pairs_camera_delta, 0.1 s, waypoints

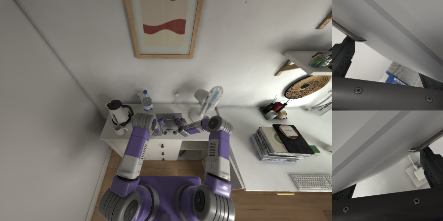R 119 76 1040, -6 -33 94, -88 -42 -21, 94. L -61 80 1037, 2 -33 94, -88 45 17, 94. Camera 1743, 0 -62 -78

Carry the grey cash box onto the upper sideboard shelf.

R: position x=-16 y=+1 z=-2 rotation rx=-0.5 ry=-1.7 rz=+0.7 | L: position x=+16 y=-1 z=-1 rotation rx=+0.3 ry=+2.2 rz=+0.0
